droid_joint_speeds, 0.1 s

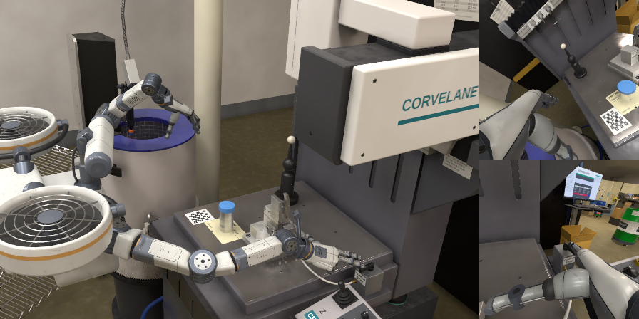R joints 72 45 -50 46 54 -45 48, 683 -412 39, 46 29 -84, 72 -67 16, 96, tips 92 -24 85, 27 146 94, 3 154 101, -11 43 56, -22 41 51. L joints 130 43 -77 89 92 -105 47, 431 170 302, 0 0 -100, -100 0 0, 96, tips 15 12 123, 21 -106 124, 4 -106 125, -13 -107 122, -28 -104 102. Torso joints 462. Camera -275 -1460 1118, 45 77 -46, 87 -49 4

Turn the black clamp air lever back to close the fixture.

[0.00, 0.00, 0.00, 0.00, 0.00, 0.00, 0.00, 0.00, 0.000, 0.000, 0.000, 0.000, -0.018, 0.017, 0.013, 0.004, -0.002, 0.000, 0.000, 0.000, 0.000, 0.000, 0.000, 0.00, 0.00, 0.00, 0.00, 0.00, 0.00, 0.00, 0.00, 0.000, 0.000, 0.000, 0.000, 0.000, 0.000, 0.000, 0.000, 0.000, 0.000, 0.000, 0.000, 0.000, 0.000, 0.000, 0.000]
